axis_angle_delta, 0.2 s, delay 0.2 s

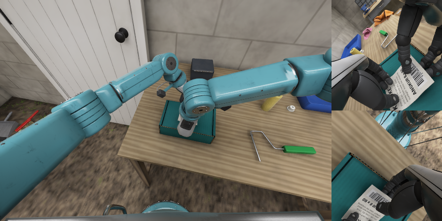R 435 -91 96, 72 -14 -68, -61 32 -72, 13, tips 15 34 124, 21 61 125, 4 63 125. L 501 -111 85, -1 -2 -100, 17 99 -2, 22, tips 16 -28 124, 21 -65 126, 4 -65 126. Base. Head -1 53. Camera 133 -1 559, 60 -1 -80, -2 -100 0

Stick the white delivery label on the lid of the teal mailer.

right position: -1.6 0.4 0.2; rotation: 0.75 0.24 0.62 0.1; gripper: 1.6; thumb: 0.0 -0.3 0.0; index: 0.0 0.1 0.0; middle: 0.1 0.1 0.0
left position: 0.0 0.1 -0.3; rotation: -0.70 0.48 0.52 0.1; gripper: 2.2; thumb: -0.2 0.0 0.1; index: 0.0 0.0 0.0; middle: -0.1 -0.1 0.0
base: 0.0 0.0 0.0
head: 0.2 0.0
